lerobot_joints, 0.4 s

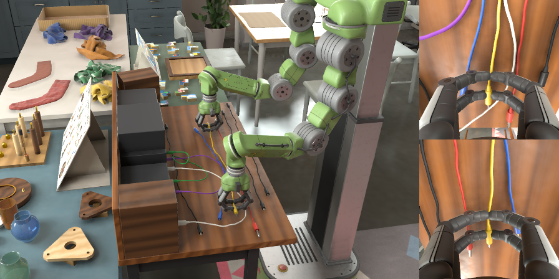R joints 2 -15 34 90 127 138 124, 426 -212 13, 0 0 -100, 100 2 0, 0, tips 19 -7 130, 18 6 131, -18 10 129, -18 -11 129. L joints 19 -9 31 86 127 138 107, 434 320 15, 0 0 -100, -100 3 0, 0, tips 18 8 130, 18 -5 130, -18 -11 129, -18 10 129. Torso joints 722. Base. Camera 735 1472 1022, -15 -84 -53, -98 18 1
{"right_j1.pos": 2.4, "right_j2.pos": -15.3, "right_j3.pos": 33.8, "right_j4.pos": 89.7, "right_j5.pos": 127.2, "right_j6.pos": 138.4, "right_j7.pos": 123.9, "right_grip.pos": 0, "right_thumb_x.pos": 18.9, "right_thumb_y.pos": -7.0, "right_thumb_z.pos": 130.3, "right_index_x.pos": 18.4, "right_index_y.pos": 5.8, "right_index_z.pos": 131.0, "right_middle_x.pos": -18.4, "right_middle_y.pos": 9.8, "right_middle_z.pos": 129.2, "right_ring_x.pos": -18.4, "right_ring_y.pos": -11.1, "right_ring_z.pos": 129.3, "left_j1.pos": 19.0, "left_j2.pos": -8.8, "left_j3.pos": 31.1, "left_j4.pos": 85.8, "left_j5.pos": 127.2, "left_j6.pos": 138.3, "left_j7.pos": 106.6, "left_grip.pos": 0, "left_thumb_x.pos": 18.3, "left_thumb_y.pos": 7.7, "left_thumb_z.pos": 130.2, "left_index_x.pos": 18.4, "left_index_y.pos": -5.0, "left_index_z.pos": 130.2, "left_middle_x.pos": -18.4, "left_middle_y.pos": -10.6, "left_middle_z.pos": 129.2, "left_ring_x.pos": -18.4, "left_ring_y.pos": 10.2, "left_ring_z.pos": 129.1, "t1.pos": 722.1, "forward.pos": 0.0, "left.pos": 0.0, "turn_left.pos": 0.0}

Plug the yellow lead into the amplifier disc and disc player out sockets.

{"right_j1.pos": 2.3, "right_j2.pos": -16.8, "right_j3.pos": 42.7, "right_j4.pos": 86.6, "right_j5.pos": 120.5, "right_j6.pos": 147.1, "right_j7.pos": 108.7, "right_grip.pos": 0, "right_thumb_x.pos": 18.7, "right_thumb_y.pos": 8.1, "right_thumb_z.pos": 118.9, "right_index_x.pos": 18.4, "right_index_y.pos": -17.8, "right_index_z.pos": 112.1, "right_middle_x.pos": -18.4, "right_middle_y.pos": -11.1, "right_middle_z.pos": 114.2, "right_ring_x.pos": -18.4, "right_ring_y.pos": 10.3, "right_ring_z.pos": 114.3, "left_j1.pos": 8.8, "left_j2.pos": -14.3, "left_j3.pos": 41.5, "left_j4.pos": 86.5, "left_j5.pos": 117.6, "left_j6.pos": 150.8, "left_j7.pos": 95.5, "left_grip.pos": 0, "left_thumb_x.pos": 18.3, "left_thumb_y.pos": -7.2, "left_thumb_z.pos": 119.0, "left_index_x.pos": 18.4, "left_index_y.pos": 17.1, "left_index_z.pos": 112.2, "left_middle_x.pos": -18.4, "left_middle_y.pos": 10.6, "left_middle_z.pos": 114.4, "left_ring_x.pos": -18.4, "left_ring_y.pos": -10.8, "left_ring_z.pos": 114.3, "t1.pos": 722.1, "forward.pos": 0.2, "left.pos": 0.0, "turn_left.pos": 0.0}
